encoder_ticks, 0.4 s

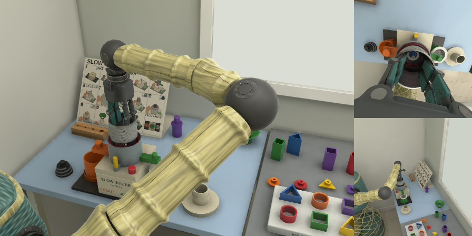R joints 127 38 72 112 -61 -86 -102, 629 -80 273, 0 0 -100, -18 -98 0, 45. Torso joints 503. Base. Camera -293 -594 926, 80 28 -53, 32 -95 -1
3493,2478,2871,3318,1355,1069,892,45,503,0,0,2048

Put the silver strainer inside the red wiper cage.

3469,2481,2859,3338,1327,1094,905,46,504,0,0,2048
